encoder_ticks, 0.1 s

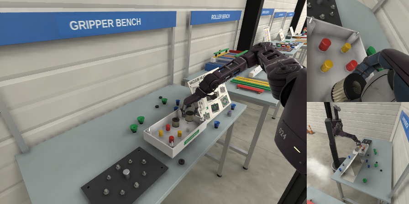R joints 61 106 -90 124 -116 28 -156, 338 -388 164, 0 0 -100, 99 14 0, 37, tips 13 13 105, 20 62 105, 6 62 105, -9 36 47, -18 35 43. Torso joints 747. Base. Camera 430 363 635, 12 -87 -47, -99 -12 -3
2748,3257,1023,3463,732,2361,273,37,13,13,105,20,62,105,6,62,105,-9,36,47,-18,35,43,747,0,0,2048

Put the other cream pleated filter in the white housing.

2744,3255,1029,3460,745,2364,262,23,14,29,102,19,54,104,5,54,103,-9,36,47,-18,35,43,747,0,0,2048
